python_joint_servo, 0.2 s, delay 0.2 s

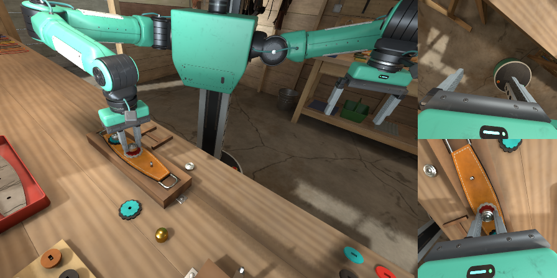R joints 98 29 -101 99 -84 82 -167, 579 -93 69, -1 0 -100, 83 -56 0, 27. L joints 6 106 8 118 110 -94 29, 414 474 216, 0 0 -100, 0 -100 0, 110. Torso joints 570. Base. Camera 938 207 430, -78 -16 -60, -27 96 8
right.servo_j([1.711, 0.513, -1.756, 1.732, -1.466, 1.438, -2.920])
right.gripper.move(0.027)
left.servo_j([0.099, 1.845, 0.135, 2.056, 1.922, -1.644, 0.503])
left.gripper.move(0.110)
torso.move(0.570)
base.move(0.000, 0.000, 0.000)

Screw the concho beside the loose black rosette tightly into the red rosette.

right.servo_j([1.704, 0.512, -1.759, 1.733, -1.473, 1.432, -2.918])
right.gripper.move(0.000)
left.servo_j([0.097, 1.845, 0.136, 2.056, 1.923, -1.643, 0.503])
